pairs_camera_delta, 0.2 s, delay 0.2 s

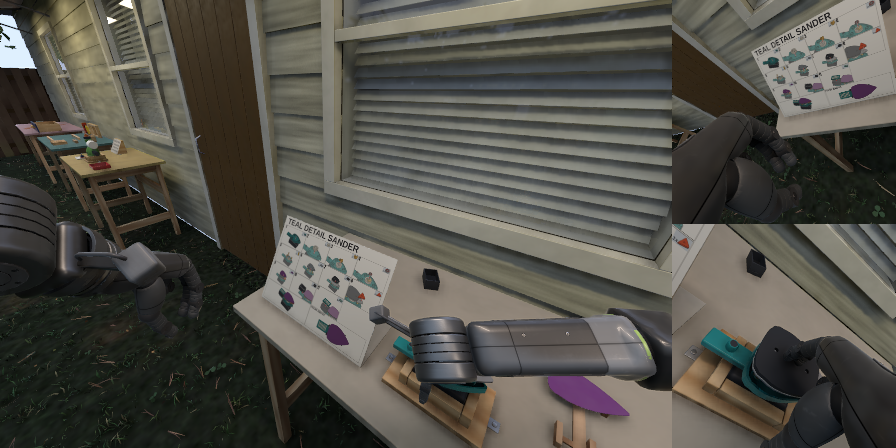R 193 281 497, 3 87 49, 65 -39 65, 96, tips 15 -12 123, 24 106 124, 6 110 122, -10 41 66, -21 40 60. L -224 135 371, 0 88 47, -17 46 -87, 19, tips 15 -30 124, 24 -63 125, 7 -64 125, -10 -41 66, -21 -39 60. Base. Camera 615, 0 -89 -46

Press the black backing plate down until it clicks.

R: position x=+1 y=+4 z=+2 rotation rx=-2.1 ry=-1.2 rz=+1.3 thumb thumb_x=+0 thumb_y=+1 thumb_z=+0 index index_x=+0 index_y=-1 index_z=+0 middle middle_x=+1 middle_y=-6 middle_z=+5 little little_x=+0 little_y=+0 little_z=+0 | L: position x=+1 y=-1 z=+2 rotation rx=-0.1 ry=+0.0 rz=+0.1 grip=+1 thumb thumb_x=+0 thumb_y=+0 thumb_z=+0 index index_x=+0 index_y=-1 index_z=+1 middle middle_x=+0 middle_y=+0 middle_z=+0 ring ring_x=+0 ring_y=+0 ring_z=+0 little little_x=+1 little_y=+0 little_z=+0 | base forward=+0 left=+0 turn_left=+0.0
